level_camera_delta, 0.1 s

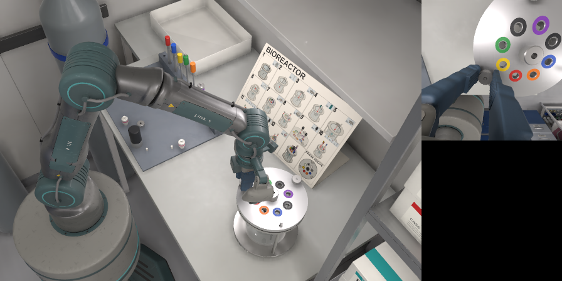R 98 1018 614, 0 100 0, 25 0 -97, 24. Base. Camera 1223, 0 80 60, 100 0 0

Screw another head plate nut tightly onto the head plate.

R501499499500492500510 B500500500
